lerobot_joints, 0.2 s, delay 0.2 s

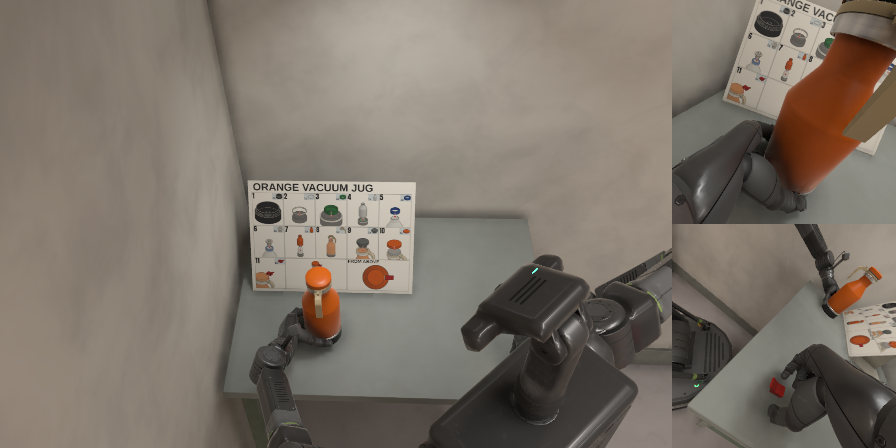R joints 63 98 -127 122 144 -4 -103, 167 -345 15, 1 2 -100, 63 78 2, 27, tips 15 16 124, 15 73 125, 6 44 75, -10 40 66, -21 39 60. L joints 43 8 -46 43 99 -38 -12, 567 -40 25, -22 -78 -59, -96 26 1, 85, tips 16 2 125, 23 -99 126, 6 -97 125, -10 -43 56, -22 -42 51. Torso joints 373. Base. Camera -180 473 1418, 53 -41 -74, -65 -76 -4
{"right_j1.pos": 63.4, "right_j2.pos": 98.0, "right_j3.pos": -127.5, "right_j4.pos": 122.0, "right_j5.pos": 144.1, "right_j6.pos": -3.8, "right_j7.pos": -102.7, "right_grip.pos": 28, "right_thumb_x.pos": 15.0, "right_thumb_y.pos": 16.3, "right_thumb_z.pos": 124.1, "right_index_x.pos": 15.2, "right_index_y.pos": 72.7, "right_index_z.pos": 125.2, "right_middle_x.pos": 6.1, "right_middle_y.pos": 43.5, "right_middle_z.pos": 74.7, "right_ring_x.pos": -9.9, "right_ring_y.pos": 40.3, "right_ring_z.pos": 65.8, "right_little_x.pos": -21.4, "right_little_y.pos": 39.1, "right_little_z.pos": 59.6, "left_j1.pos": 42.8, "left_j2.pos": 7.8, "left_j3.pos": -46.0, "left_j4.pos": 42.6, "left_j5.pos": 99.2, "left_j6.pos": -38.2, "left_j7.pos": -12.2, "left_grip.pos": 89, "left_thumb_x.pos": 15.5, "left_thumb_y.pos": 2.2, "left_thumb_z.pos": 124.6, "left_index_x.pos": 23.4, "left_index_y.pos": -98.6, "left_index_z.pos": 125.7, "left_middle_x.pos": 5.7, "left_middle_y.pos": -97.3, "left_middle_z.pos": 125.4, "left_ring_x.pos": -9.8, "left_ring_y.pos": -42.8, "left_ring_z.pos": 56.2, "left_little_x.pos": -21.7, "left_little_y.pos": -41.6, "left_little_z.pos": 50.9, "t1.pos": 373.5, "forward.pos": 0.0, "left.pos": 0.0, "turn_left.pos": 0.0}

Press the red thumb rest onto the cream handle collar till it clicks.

{"right_j1.pos": 63.5, "right_j2.pos": 98.0, "right_j3.pos": -127.5, "right_j4.pos": 122.0, "right_j5.pos": 144.1, "right_j6.pos": -3.8, "right_j7.pos": -102.7, "right_grip.pos": 19, "right_thumb_x.pos": 15.0, "right_thumb_y.pos": 22.6, "right_thumb_z.pos": 124.1, "right_index_x.pos": 15.3, "right_index_y.pos": 66.7, "right_index_z.pos": 125.3, "right_middle_x.pos": 6.6, "right_middle_y.pos": 43.5, "right_middle_z.pos": 74.6, "right_ring_x.pos": -9.9, "right_ring_y.pos": 39.6, "right_ring_z.pos": 65.9, "right_little_x.pos": -21.3, "right_little_y.pos": 38.7, "right_little_z.pos": 59.4, "left_j1.pos": 42.9, "left_j2.pos": 7.9, "left_j3.pos": -46.1, "left_j4.pos": 42.7, "left_j5.pos": 99.1, "left_j6.pos": -38.3, "left_j7.pos": -11.9, "left_grip.pos": 73, "left_thumb_x.pos": 18.5, "left_thumb_y.pos": -29.0, "left_thumb_z.pos": 124.5, "left_index_x.pos": 22.9, "left_index_y.pos": -83.8, "left_index_z.pos": 127.6, "left_middle_x.pos": 5.6, "left_middle_y.pos": -80.6, "left_middle_z.pos": 124.6, "left_ring_x.pos": -10.0, "left_ring_y.pos": -42.6, "left_ring_z.pos": 56.0, "left_little_x.pos": -21.3, "left_little_y.pos": -41.6, "left_little_z.pos": 50.8, "t1.pos": 373.5, "forward.pos": 0.1, "left.pos": -0.1, "turn_left.pos": 0.0}
